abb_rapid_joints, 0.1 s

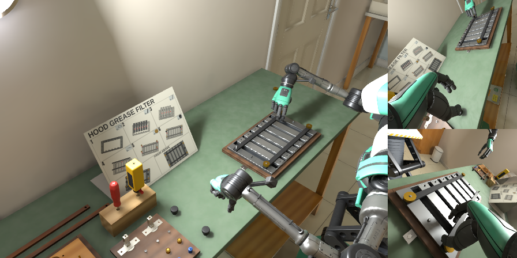R joints 57 52 -29 89 98 -100 -66, 501 -269 56, -1 -1 -100, -7 100 -1, 39, tips 19 16 125, 24 71 126, 6 71 125, -10 40 66, -21 39 59. L joints 85 88 -59 98 116 -78 -41, 470 402 154, 0 1 -100, -63 78 1, 37, tips 15 -21 125, 24 -73 125, 7 -73 125, -10 -40 66, -21 -40 59. Torso joints 194. Base. Camera 226 1054 991, 39 -68 -62, -86 -50 1
T_ROB_R: MoveAbsJ [57.3,51.6,-28.7,89.1,98.2,-99.5,-65.7], vmax, fine, tool0;
T_ROB_R: g_MoveTo 39.4;
T_ROB_R: Set_thumb [19.4,16.4,124.8];
T_ROB_R: Set_index [23.9,70.9,125.6];
T_ROB_R: Set_middle [5.8,70.8,125.3];
T_ROB_R: Set_ring [-9.8,40.3,66.1];
T_ROB_R: Set_little [-21.4,39.2,59.2];
T_ROB_L: MoveAbsJ [85.2,88.4,-59.0,97.5,115.6,-77.6,-41.4], vmax, fine, tool0;
T_ROB_L: g_MoveTo 37.0;
T_ROB_L: Set_thumb [15.3,-20.9,124.5];
T_ROB_L: Set_index [23.8,-73.0,125.3];
T_ROB_L: Set_middle [6.6,-72.7,124.9];
T_ROB_L: Set_ring [-10.0,-40.2,66.1];
T_ROB_L: Set_little [-21.1,-39.5,59.3];
Set_torso [193.6];
Set_base [0.0,0.0,0.0];

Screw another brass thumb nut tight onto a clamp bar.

T_ROB_R: MoveAbsJ [60.2,48.5,-30.3,84.9,96.3,-100.1,-66.6], vmax, fine, tool0;
T_ROB_R: g_MoveTo 34.5;
T_ROB_R: Set_thumb [16.7,20.9,124.8];
T_ROB_R: Set_index [23.9,71.0,125.6];
T_ROB_R: Set_middle [5.8,70.4,125.3];
T_ROB_R: Set_ring [-9.8,40.5,66.1];
T_ROB_R: Set_little [-21.0,39.2,59.1];
T_ROB_L: MoveAbsJ [85.2,88.1,-59.0,97.3,115.5,-77.6,-41.4], vmax, fine, tool0;
T_ROB_L: Set_thumb [15.4,-20.7,124.5];
T_ROB_L: Set_index [23.8,-73.4,125.2];
T_ROB_L: Set_middle [6.6,-72.8,124.9];
T_ROB_L: Set_little [-20.9,-39.5,59.3];
Set_base [0.1,0.0,0.0];
